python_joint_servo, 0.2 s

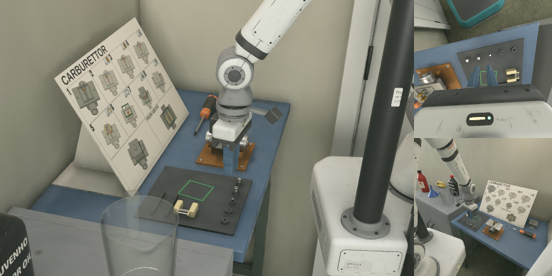R joints -87 19 128 -1 33 18, 85 399 76, 1 0 -100, -94 35 -1, 15. Torso joints 520. Base. Camera -892 428 699, 87 2 -49, 3 -100 2
arm.servo_j([-1.513, 0.337, 2.230, -0.014, 0.578, 0.311])
arm.gripper.move(0.015)
torso.move(0.520)
base.move(0.000, 0.000, 0.000)

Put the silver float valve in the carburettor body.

arm.servo_j([-1.566, 0.386, 2.246, 0.009, 0.509, 0.223])
